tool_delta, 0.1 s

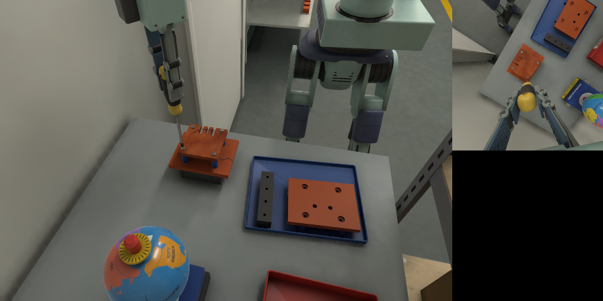R -112 319 446, -1 100 -1, 56 0 -83, 31. Base. Camera 589, -2 75 66, 100 3 0

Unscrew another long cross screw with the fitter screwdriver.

R500500497501500546491 B500500500
